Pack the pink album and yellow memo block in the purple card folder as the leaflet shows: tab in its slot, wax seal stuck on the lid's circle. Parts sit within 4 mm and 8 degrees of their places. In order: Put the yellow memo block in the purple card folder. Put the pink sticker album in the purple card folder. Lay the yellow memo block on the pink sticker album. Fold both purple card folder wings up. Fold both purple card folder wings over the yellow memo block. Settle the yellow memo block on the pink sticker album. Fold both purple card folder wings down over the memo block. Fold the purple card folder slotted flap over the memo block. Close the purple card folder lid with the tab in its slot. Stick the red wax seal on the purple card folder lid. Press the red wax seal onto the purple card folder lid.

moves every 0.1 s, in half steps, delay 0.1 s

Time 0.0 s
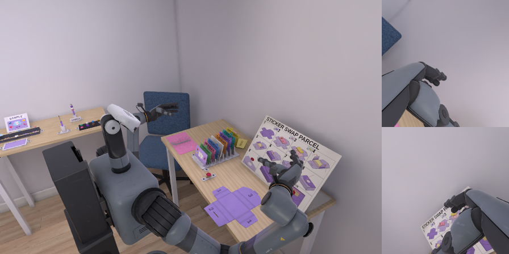C531 R565625410484509598599500517096t517487622i529606624m506607625r482607621e515704367 L466639544599500484484497401096t517513622i529394624m506393625r482393621e404719488

hold
R500498500 L500498500
R500490500e500492500 L500490500e500492500
R500482500e500482500 L500482500e499482498
R500474500e498472501 L500474500e499472498
R500466500e498466501 L500466500e499464498
R500458500e500458500 L500458500e501458502
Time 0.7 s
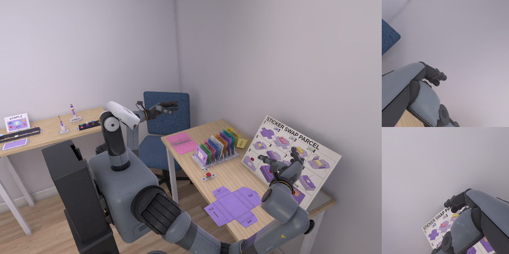C531 R565622410484509598599500517096t517487622i529606624m506607625r482607621e515701367 L466635544599500484484497401096t517513622i529394624m506393625r482393621e404715489

R500450500e505452498 L497450499e501454508
R500448500e505452498 L497448499e500454511
R500452500e504454498 L500452500e501456506
R499458498e500458500 L500458500e500458500
R499460498e498460501 L500460500e499460498
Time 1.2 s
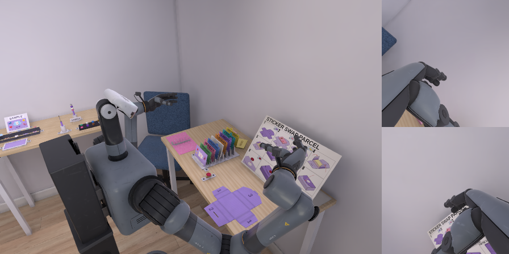C531 R565609410484509598599500517096t517487622i529606624m506607625r482607621e516688366 L466622544599500484484497401096t517513622i529394624m506393625r482393621e404703491

R500458500e500460500 L500458500e500458500
R498456501e502458499 L500456500e501458502
R498460501e500460500 L500460500e500460500
R500462500e498462501 L500462500e499462498
R500462500e498462501 L500462500e500462496
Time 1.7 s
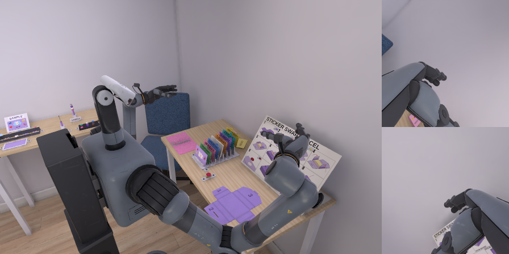C531 R565597410484509598599500517096t517487622i529606624m506607625r482607621e516677366 L466611544599500484484497401096t517513622i529394624m506393625r482393621e404692491

R500458500e500458500 L500458500e500458500
R500460500e498460501 L500460500e499460498
R500458500e500458500 L500458500e500458500
R500460500e498460501 L500460500e501460497
R500458500e500458500 L500458500e500458500
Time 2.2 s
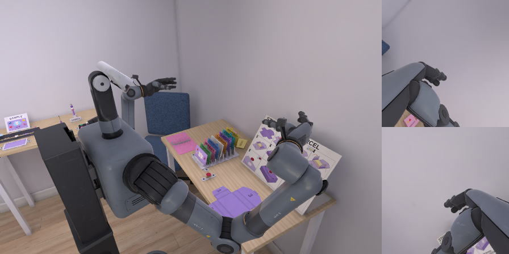C531 R565586410484509598599500516096t517487622i529606624m506607625r482607621e516666367 L466600544599500484484497401096t517513622i529394624m506393625r482393621e404681490

R500458500e500458500 L500458500e500458500
R500458500e500458500 L499458498e500458500
R500458500e500458500 L499458498e500458500
R499460498e500460500 L498460501e499460498
R499458498e500460500 L500458500e500458500
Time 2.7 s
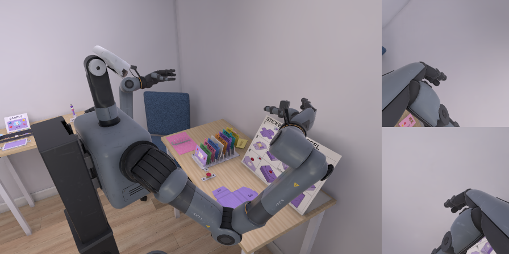C531 R565575410484509598599500517096t517487622i529606624m506607625r482607621e516654367 L466589543599500484484497401096t517513622i529394624m506393625r482393621e404670490

R500458500e500460500 L500458500e500458500
R500458500e500458500 L500458500e500458500
R500460500e500460500 L500460500e500458500
R500460500e500460500 L500460500e500460500
R500464500e496464502 L500464500e499462494
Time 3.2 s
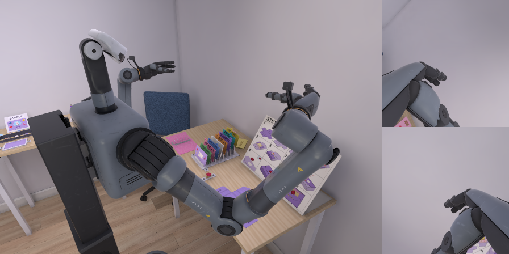C531 R565564409484509598599500517096t517487622i529606624m506607625r482607621e516643367 L466577544599500484484497401096t517513622i529394624m506393625r482393621e404659490

R500472500e490468502 L500472500e498464486
R500482500e492478501 L500482500e499476487
R498490501e498490501 L500490500e500488496
R500496500 L500496500
hold
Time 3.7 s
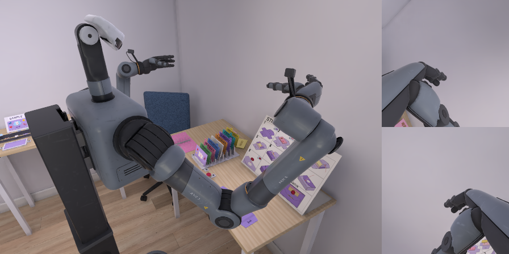C531 R565557409484509598599500516096t517487622i529606624m506607625r482607621e515636367 L466571544599500484484497401096t517513622i529394624m506393625r482393621e403651488

hold
hold
hold
B500500503
B500500513
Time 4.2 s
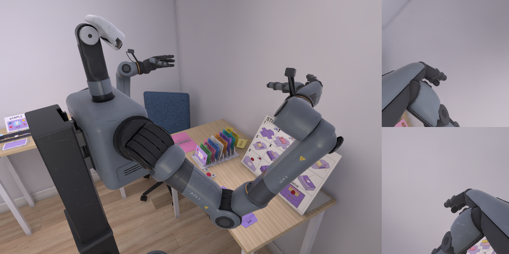C531 R565557409484509598599500517096t517487622i529606624m506607625r482607621e515636367 L466571544599500484484497401096t517513622i529394624m506393625r482393621e404651488

B500500526
R498500505 L496500502 B500500540
B500500551
B500500560
L496500502 B500500568
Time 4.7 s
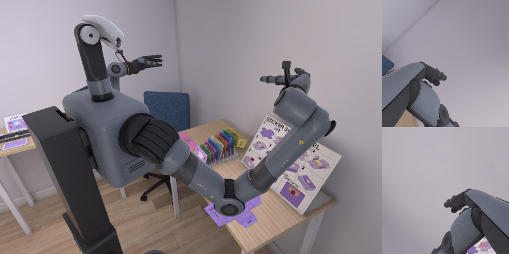C531 R563557429471509595596500529096t517487622i529606623m506607625r482607621e518636378 L448571549600500497497497400096t517513622i529394624m506393625r482393621e395651487

R500498500 B500500573
B500500576
R498498501 B500500577
B500500577
B500500574
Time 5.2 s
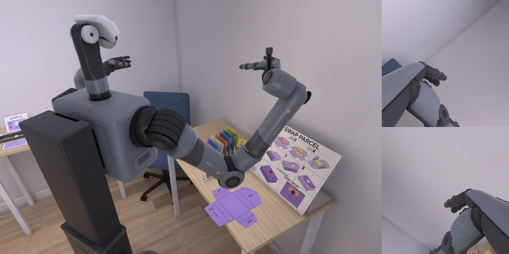C531 R552557469446509584584500554096t517487622i529606624m506607625r482607621e523636406 L408571552597500524524497403096t517513622i529394624m506393625r482393621e374651478

B500500569
B500500560
B500500551
R503500497 B500500540
B500500528
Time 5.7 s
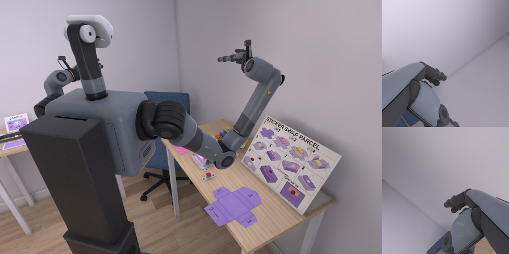C531 R533557498428509569569500572096t517487622i529606624m506607625r482607621e519636432 L374571546589500546546497411096t517513622i529394623m506393625r482393621e358651465

B500500515
R503500497 L504498500 B503500505
B512500501
L503500503 B526500501
R503504512 B540500503
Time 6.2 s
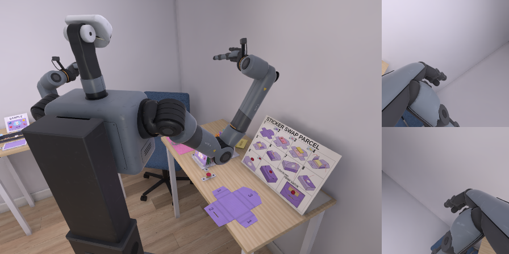C531 R530557504425509566566499575096t517487622i529606624m506607625r482607621e518636440 L369570546587499550550498413096t517513622i529394623m506393625r482393621e355651464

B551500505
B557500507
B560501507
B559501507
B552500504
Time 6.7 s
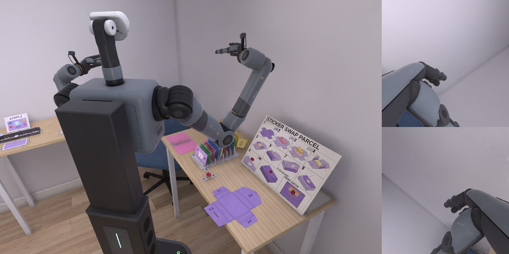C531 R536558537424509564565500576096t517487622i529606623m506607625r482607621e524636468 L373571575586500552552497414096t517513622i529394623m506393625r482393621e361651489

B543500502
B531500502
B517500502
hold
hold
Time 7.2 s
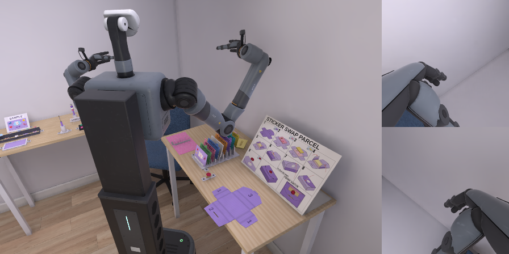C531 R539558556423509564564500577096t517487622i529606623m506607625r482607621e528636489 L376571593585500552552497415096t517513622i529394623m506393625r482393621e364651509

hold
hold
hold
hold
hold
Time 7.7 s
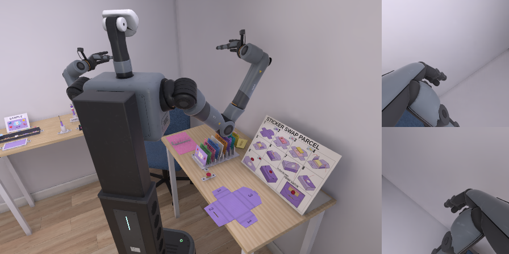C531 R538557555423509564564500577096t517487622i529606623m506607625r482607621e528636489 L376571592585500552552497415096t517513622i529394623m506393625r482393621e364651508

hold
hold
Rm500493500r500499500
Rm500467495r502480501
Rm500445474r504449488
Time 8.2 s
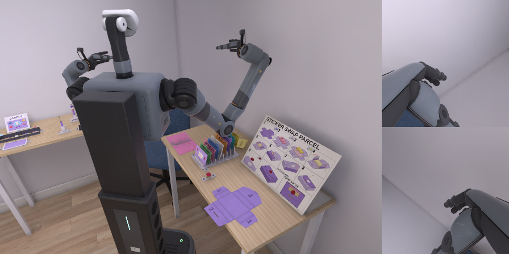C531 R538557554423509564564500577096t517487622i529606623m506602625r482605621e528636489 L376571591585500552552497415096t517513622i529394623m506393625r482393621e364651509

Ri500499500m500449458r505438458
Rm500472461r503459448
Rr500485461
Rm500497492
Rm500500495r500500495
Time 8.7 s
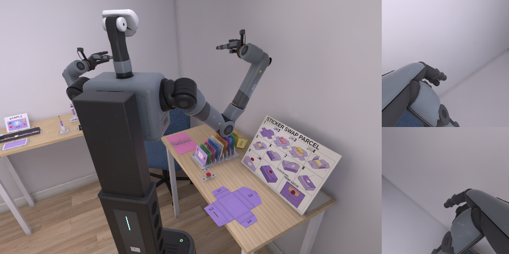C531 R538557554423509564564500577071t517487622i529605624m506544579r487540570e528636489 L376571591585500552552497415096t517513622i529394623m506393625r482393621e364651509

hold
R496498502500498500500
R486494504500494500500m500500499
R472490510497490499500
R457486517496484500500
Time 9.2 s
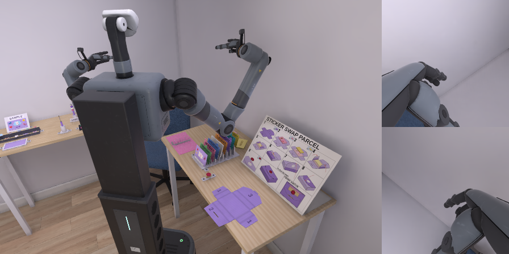C531 R536557555422509561562500579071t517487622i529605624m506544575r487540567e528636490 L376571591585500552552497415096t517513622i529394623m506393625r482393621e364651509

R442484521495480498500e513480514
R427484523492474497500e518476516
R416482524488470497500e520470522
R408484523485468496500e519464524
R398490521482466493500e520458526
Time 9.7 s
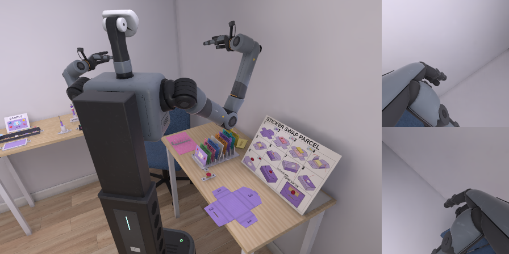C531 R517553560410515541542506590071t517487622i529605624m506544575r487540567e532630494 L376571591585500552552497415096t517513622i529394623m506393625r482393621e364651509

R392498517477464493500e520456526
R390504514470466491500e521450528
R392514508465468489500e521444528
R397524504461470487500e521442523
R406534500457472486500e520438522
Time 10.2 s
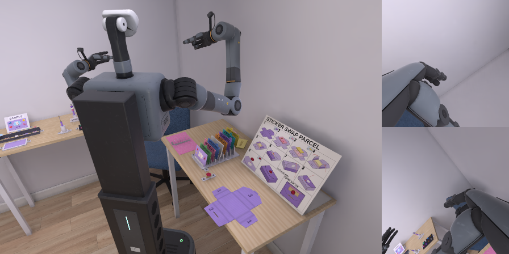C531 R488555563404529505514530594071t517487622i529605624m506544575r487540567e538617501 L376571591585500552552497415096t517513622i529394624m506393625r482393621e364651509

R419542499453478483500e519436518
R431550498450484481500e518434516
R446556497447490480500e516432512
R464558498445498479500e516436506
R482560499445506479500e514434502
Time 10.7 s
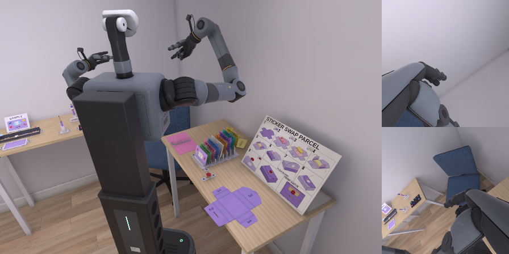C531 R469568562412539474508568572071t517487622i529605624m506544575r487540567e543600506 L376571591585500552552497415096t517513622i529394623m506393625r482393621e364651509

R499560498446510478500e515438495
R513556501448516477500e516434491
R527552501449522479500e516436486
R538546501452526480500e511446486 Le500502504
R545540502454528481500e509454485
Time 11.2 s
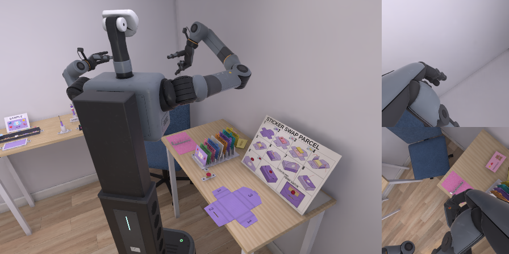C531 R472583562415540466531591528071t517487622i529605624m506544575r487540567e547583504 L376571591585500552552497415096t517513622i529394623m506393625r482393621e364651509

R551536502458528484500e508454483
R555530500461530487500e511458475
R556524499465530489500e509462476
R556518497469530490500e506466480
R554514498474528490500e506474480
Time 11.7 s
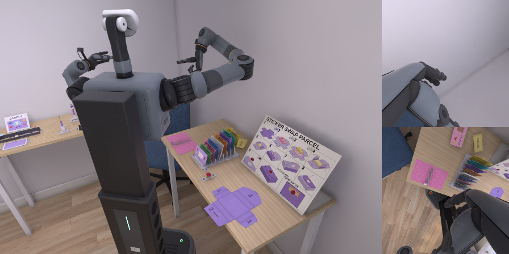C531 R486591563411539476543588483071t517487622i529605624m506544575r487540567e549571499 L376571591585500552552497415096t517513622i529394623m506393625r482393621e364651509

R549510496477524493500e505480482
R542508497481522495500e504484485
R533506496483518497500e502482486
R527504497488514497500e501484488
R519502498492510497500
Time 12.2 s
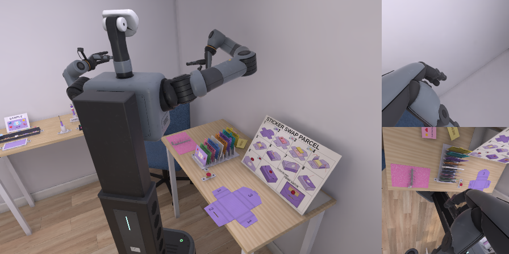C531 R498593562409540487541580457071t517487622i529605624m506544575r487540567e551565494 L376571591585500552552497415096t517513622i529394623m506393625r482393621e364651509

R510502498
R504500498500502500500
hold
hold
hold
R524532496496500486500t500505502i499490502
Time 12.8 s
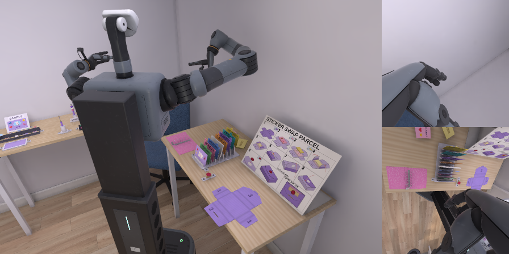C531 R500593562409540490540579454071t517487622i529605624m506544575r487540567e551564493 L376571591585500552552497415096t517513622i529394623m506393625r482393621e364651509

R551562493495500474500t500511502
R561574490495502469500i499492501
R563576490497502469500i500496500
R561574490497502469500t500503500i500497500
R560572491497502469500t500503500i500496500
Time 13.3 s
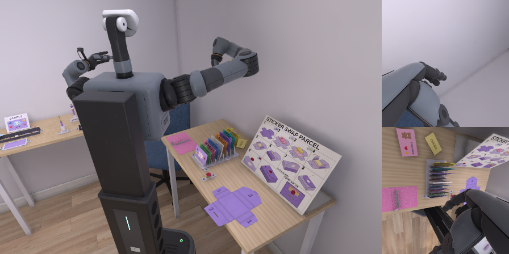C531 R512609560419558489555567450055t517498624i528594625m506544575r487540567e552565491 L376571591585500552552497415096t517513622i529394623m506393625r482393621e364651509

R559574489497500469500t500499500i500501500
R559574489497500469500t500509501i499491501m500500499r500500499
R560574491494502467500t500501500i500499500m500499500e499502503
R558574492494502467500t500505500i500495500m500499500
R558574492497502469500t501517500i499484499m500500498r500500498
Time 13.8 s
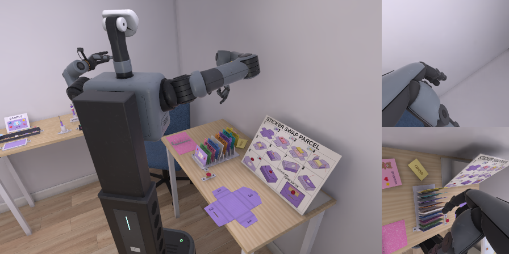C531 R529630557438578487571547447046t517504625i527587626m506544574r487540566e553567491 L376571591585500552552497415096t517513622i529394623m506393625r482393621e364651509

R559576489497502469500t500499500i500501500m500501500r500500501
R557576490497502469500t500494499i501507499r500500501
R558574492497500469500t499490499
R560576491497500469500m500500501
R558576492497502469500
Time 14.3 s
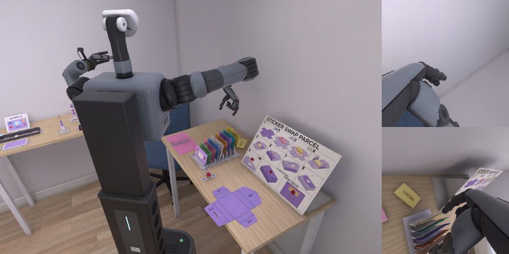C531 R546651554463591484580523445047t517503624i527589625m506544574r487540567e552572494 L376571591585500552552497415096t517513622i529394624m506393625r482393621e364651509

R555576491497502469500
R553578492497500469500
R543584494498500475500
R531592495499502483500
R516598497500500491500
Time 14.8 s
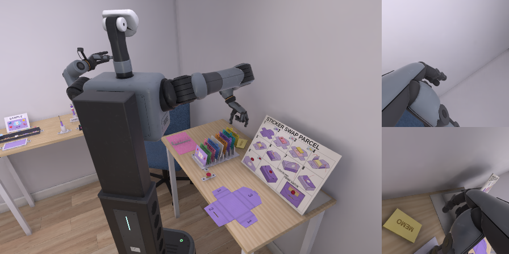C531 R561673552488597480582498443049t517502624i528590625m506544575r487540567e549581501 L376571591585500552552497415096t517513622i529394623m506393625r482393621e364651509

R504592498
R499558498
hold
hold
hold
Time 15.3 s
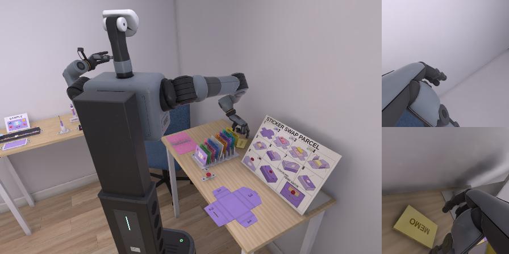C531 R563691552492598480582495443049t517502624i528590625m506544575r487540567e545592506 L376571591585500552552497415096t517513622i529394623m506393625r482393621e364651509

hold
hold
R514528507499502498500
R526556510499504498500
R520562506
